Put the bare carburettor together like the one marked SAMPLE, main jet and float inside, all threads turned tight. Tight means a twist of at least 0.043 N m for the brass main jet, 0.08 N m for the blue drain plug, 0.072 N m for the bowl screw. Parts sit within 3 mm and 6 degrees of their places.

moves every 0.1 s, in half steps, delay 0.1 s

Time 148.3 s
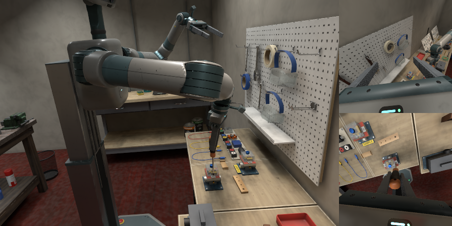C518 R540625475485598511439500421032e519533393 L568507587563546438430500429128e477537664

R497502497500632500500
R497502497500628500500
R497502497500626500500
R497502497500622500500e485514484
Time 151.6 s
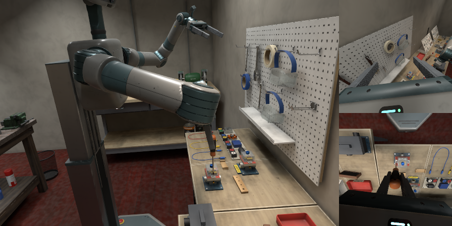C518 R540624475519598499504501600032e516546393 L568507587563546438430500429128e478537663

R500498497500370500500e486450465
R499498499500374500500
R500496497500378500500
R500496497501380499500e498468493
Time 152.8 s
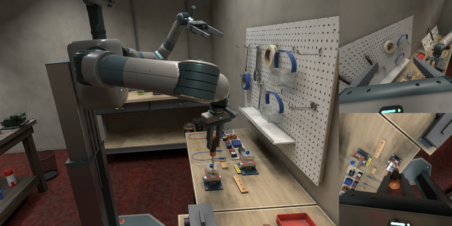C518 R540624475490598516415500447032e516531389 L568507587563546438430500429128e478537664

R499498501500360500500
R497498500500358500500e537492563
R499498501500356500500
R497498500501356499500
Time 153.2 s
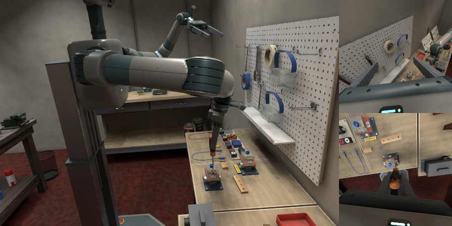C518 R540624475481598504478500402032e522530398 L568507587563546438430500429128e478538663

R497498500500364500500e527488554
R496500499500384500500
R497502497500414500500
R497508497500450500500
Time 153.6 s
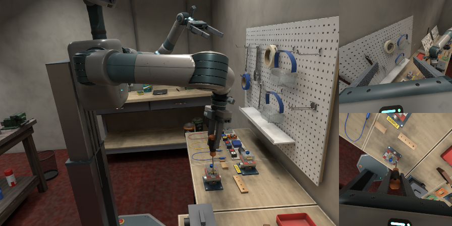C518 R541624476484598490554500416032e526528407 L568507587563546438430500429128e478537663

R498510496500484500500
R499506499500522500500
R500504497500556500500
R498502496500594500500e489510476
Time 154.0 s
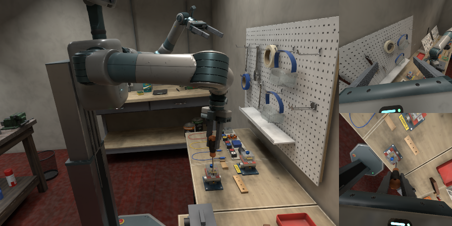C518 R540625476486598487569500427032e527528408 L568507587563546438430500429128e478537663

R498502496501620499500
R498500496501636499500
R498500496499642499500
R498500496500644500500e471510449
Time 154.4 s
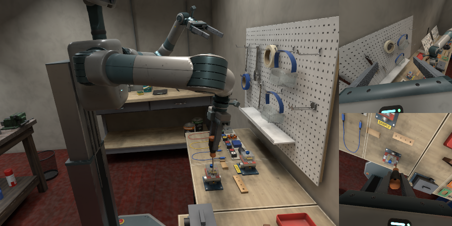C518 R540625475481598500505501400032e523531400 L568507587563546438430500429128e478538663

R497500497500644500500
R497500497499640499500
R497500497500634500500
R499500499500626500500e474508463
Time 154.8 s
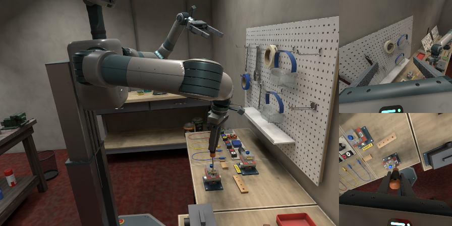C518 R540625475487598514430501429032e517532390 L568507587563546438430500429128e478538664

R500500497500620500500
R499500499500618500500e488496484
R499500499500618500500
R497500497500618500500
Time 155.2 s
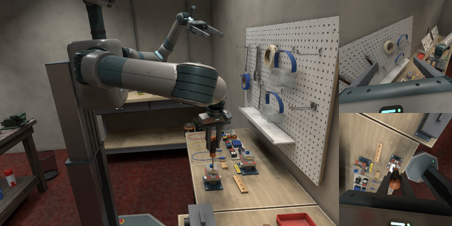C518 R540625475499598519400501492032e514532386 L568507587563546438430500429128e478538663

R499500499500618500500e497520500
R499500499500618500500
R499500499500620500500
R499500499500622500500e511532521
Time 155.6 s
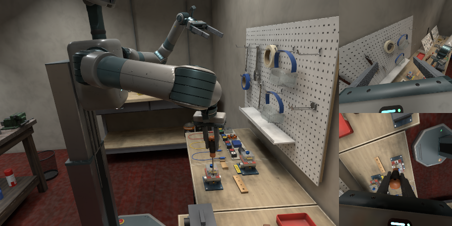C518 R540625475510598516413501550032e513535385 L568507587563546438430500429128e478538663

R499500499500626500500
R499500499500628500500
R497500500500630500500e522540544
R497500500501634499500
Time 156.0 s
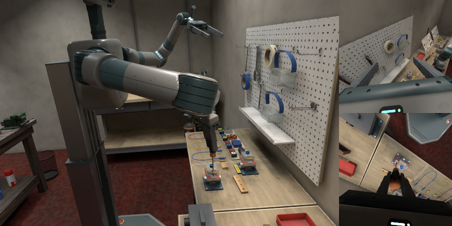C518 R540625475518598505468501595032e515541390 L568507587563546438430500429128e478537663

R499500499501640499500e522538553
R499500499501642499500
R499500499501636499500
R497500500501616499500e510534536
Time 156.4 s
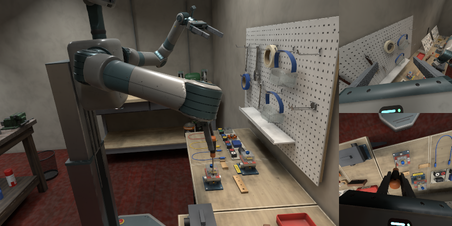C518 R540625476515598489554501584032e520549400 L568507587563546438430500429128e478537664

R497500500501586499500
R499500499501550499500
hold
hold
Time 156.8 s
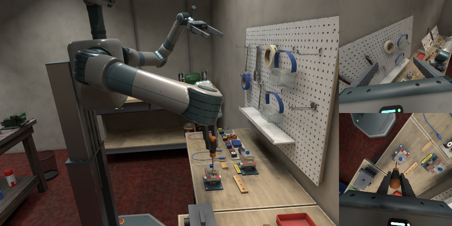C518 R540625476508598483587501549032e521552403 L568507587563546438430500429128e478537663

R499500499501502499500
hold
hold
R499496499
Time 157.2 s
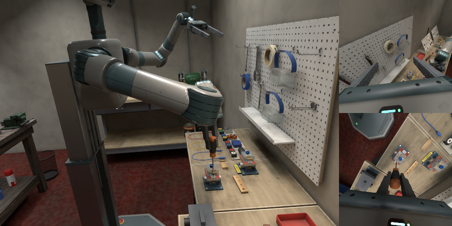C518 R540625476508598483588501548032e521552404 L568507587563546438430500429128e478537663

R499492499499496499500
R499490499499476499500
R499488499499450499500
R497492497500414500500e494472473
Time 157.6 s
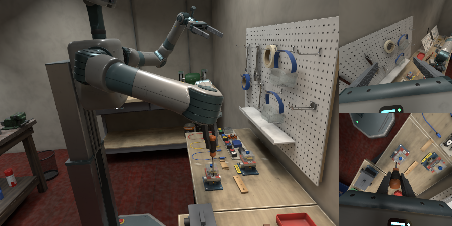C518 R540625476510598483584501554032e521551404 L568508587563546438430500429128e478537663

R496494496500384500500e490464461
R496496496501366501500
R497498494500360500500
R498498496500360500500e476458446
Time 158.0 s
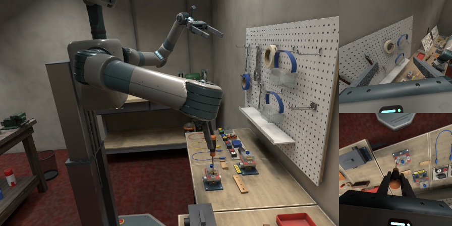C518 R540624475519598494524501597032e518545396 L568507587563546438430500429128e478538663

R498498496500362500500e479446451
R499498499500366500500e484438458
R499496499500372500500
R499496499500376500500
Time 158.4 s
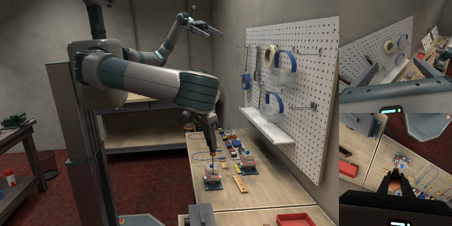C518 R540624475517598509448501586032e515536388 L568507587563546438430500429128e478537664

R500496497500380500500
R500498497500384500500
R500498497500386500500e503472500
R499498499500386500500
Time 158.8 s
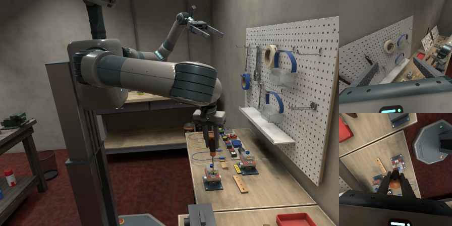C518 R540624475508598517409501541032e513532385 L568507587563546438430500429128e478537664

R499498499501384499500
R500498500501382499500
R499498499501380499500e523488531
R499498499500378500500
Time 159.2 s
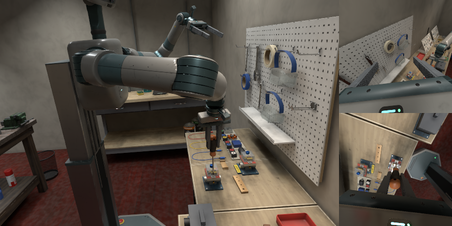C518 R540624475496598519403501475032e515529387 L568507587563546438430500429128e478537664

R499498499500376500500
R500498500501370499500
R499496501501364499500e532500554
R497498500501360499500
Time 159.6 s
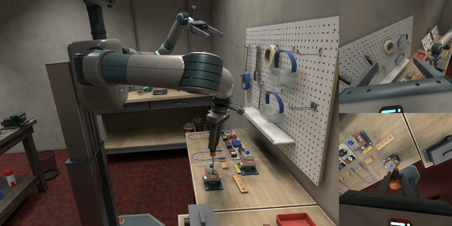C518 R541624475483598510453501412032e520528395 L568507587563546438430500429128e478538663

R497498500500358500500e536492565
R497498500500356500500
R497498500500358500500e528492558
R499498499500378500500
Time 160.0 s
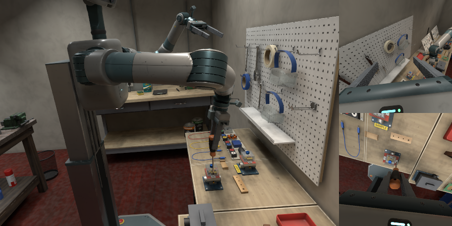C518 R540624476481598494534501406032e526526405 L568508587563546438430500429128e478538663

R497502497500404500500
R497506497500440500500
R497510497500472500500
R497508497500510500500e502504504
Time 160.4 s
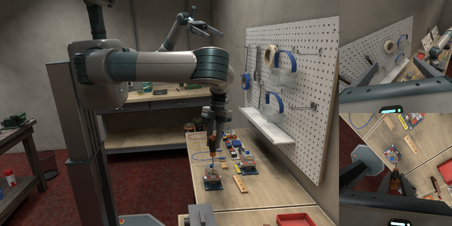C518 R540625476485598487570501429032e527526409 L568507587563546438430500429128e478538663

R499504499500544500500e497502492
R498502496500584500500
R498502496500614500500
R498500496501634499500e476514452
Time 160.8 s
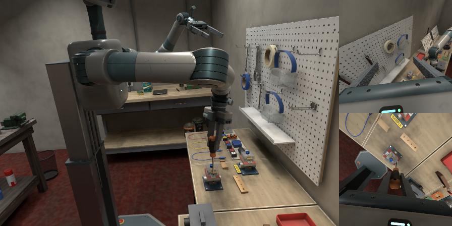C518 R540625476481598493540501408032e526527406 L568508587563546438430500429128e478538663

R498500496500642497500
R497500497499646499500e472504448
R499500499500644500500
R499500499500638500500
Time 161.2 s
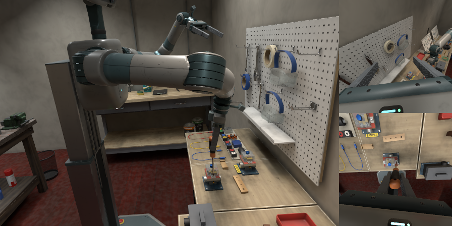C518 R540625475483598509459501409032e521528396 L568507587563546438430500429128e478538663

R500500497500632500500e471506455
R497500497500624500500
R498500496500618500500
R497500497500614500500e485496478
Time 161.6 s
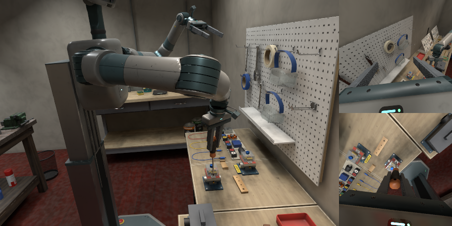C518 R540625475493598518408501460032e516529388 L568507587563546438430500429128e477537664

R499500499500612500500
R499500499500612500500
R499500499500614500500e496516496
R499500499500614500500
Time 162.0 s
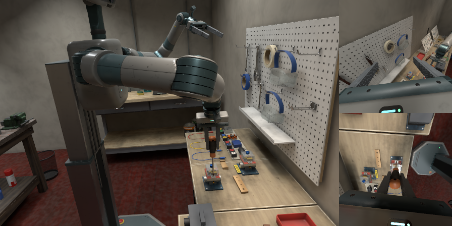C518 R540625475506598519403501524032e514530386 L568507587563546438430500429128e478538663

R499500499500616500500
R499500499500618500500e511530521
R499500499500622500500
R499500499500626500500
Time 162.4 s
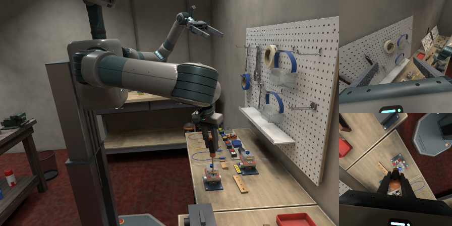C518 R540625475516598511440501580032e515534388 L568507587563546438430500429128e478537663

R499500499500630500500e522540541
R499500499500636500500
R499500499501640499500
R497500497501642499500e521542551
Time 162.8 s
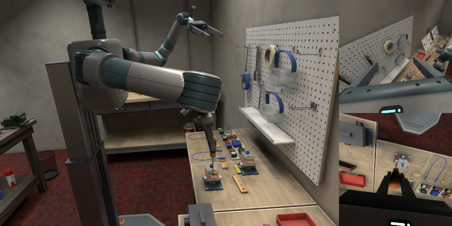C518 R540625476518598496514502599032e519541396 L568507587563546438430500429128e478538663

R497500497501642499500
R499500499501628499500
R499500499500606497500e510530533
R497500500500572497500
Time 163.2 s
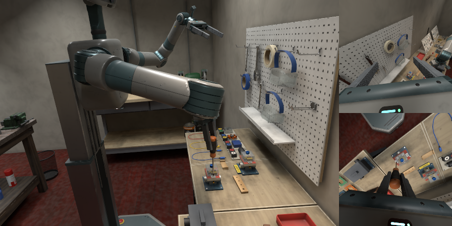C518 R540625476511598484578502562032e522547403 L568507587563546438430500429128e478538663

hold
R497500497501514499500
hold
hold
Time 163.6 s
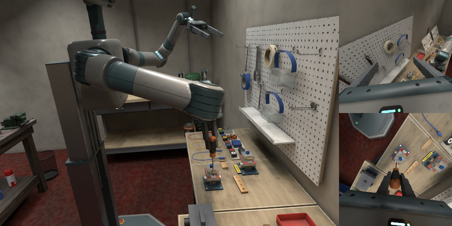C518 R540625476509598482588501548032e522549404 L568507587563546438430500429128e478538663

R499500499500500500500
hold
R499496499
R499492499500494500500
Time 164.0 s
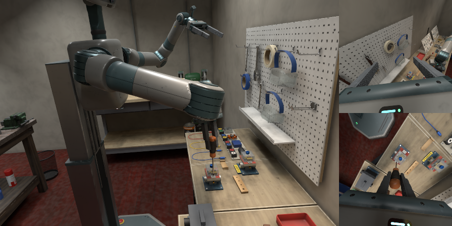C518 R540625476508598482588501548032e522549404 L568507587563546438430500429128e478538663

R499488499500474500500
R497488497500448500500
R498492496500410500500e495470476
R496496496500382500500e488464462
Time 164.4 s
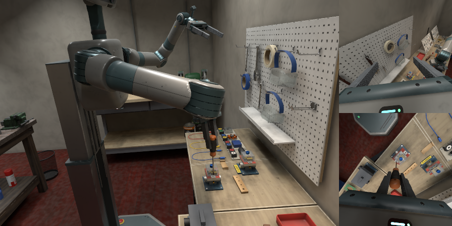C518 R540624476511598484578501563032e522547403 L568507587563546438430500429128e478538663

R498496496500364500500
R497498497500360500500e479460449
R497498497500360500500
R497498497500362500500e479448454
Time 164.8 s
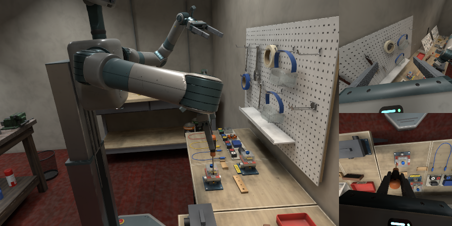C518 R540624475520598496512501599032e519541396 L568507587563546438430500429128e478537664

R500498497500368500500e481444458
R500496497500372500500
R499498499500376500500
R497498497500380500500
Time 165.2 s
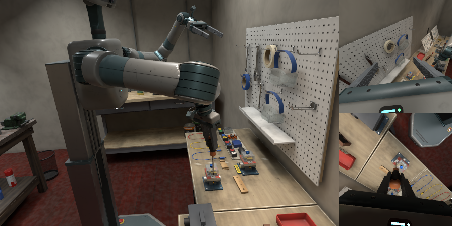C518 R540624475516598511439501579032e516532389 L568507587563546438430500429128e478537663

R499498499500384500500e497468492
R500498497501386499500
R501496499501386499500
R499498499501386499500
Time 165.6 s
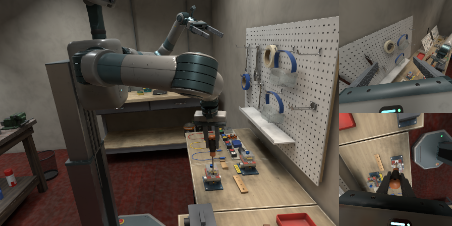C518 R540624475506598519403501524032e515527386 L568507587563546438430500429128e478537664

R499496499500386500500e518484525
R499498499500384500500
R500498500500380500500
R499498501501376499500e529500545
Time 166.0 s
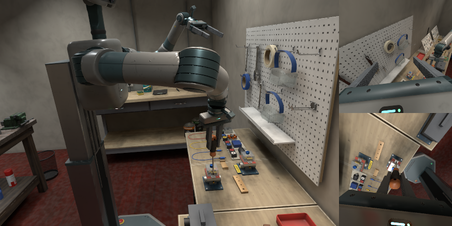C518 R540624475491598518413501451032e517524390 L568507587563546438430500429128e478537664

R497498500501370499500
R497498500501364499500
R497498500500360500500e534502561
R497498500500358500500
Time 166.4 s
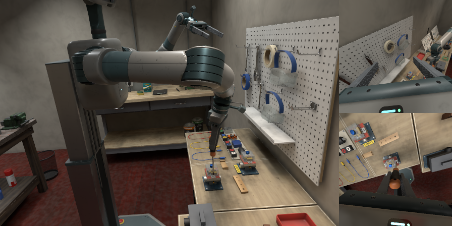C518 R540624475482598509463501407032e521524396 L568507587563546438430500429128e477537664

R499498499500358500500e533490565
R497498497500360500500
R497498497500378500500
R497500500500402500500
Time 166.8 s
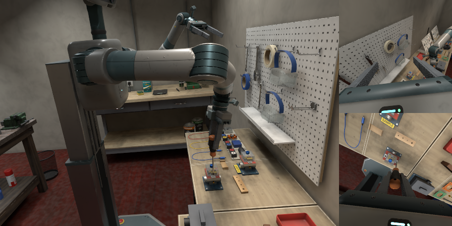C518 R540624476481598492543501410032e526523406 L568508587563546438430500429128e478538664

R497506500500438500500
R497510497500472500500
R498508496503512500500e500504500
R498504496503544500500
